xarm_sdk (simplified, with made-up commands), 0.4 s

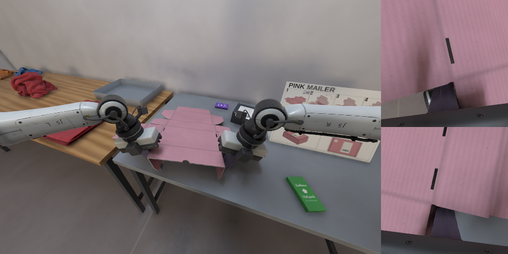R 410 -110 818, 2 29 -96, -7 -95 -29, 0. L 427 119 818, -2 -29 -96, -7 -95 30, 0. Base. Head 0 40. Camera 156 0 1237, 77 0 -64, 0 -100 0
right.set_servo_cartesian([409.7, -109.9, 818.1, -163.1, 0.3, -4.3])
right.set_gripper_position(0)
left.set_servo_cartesian([426.6, 119.0, 817.8, 162.8, 0.1, -4.2])
left.set_gripper_position(0)
base.move(0.0, 0.0, 0.0)
head.move(0.0, 40.0)

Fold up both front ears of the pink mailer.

right.set_servo_cartesian([413.4, -142.3, 806.2, -163.0, 0.1, -4.3])
left.set_servo_cartesian([434.7, 150.3, 805.7, 162.8, -0.1, -4.1])
base.move(-0.2, 0.0, 0.0)
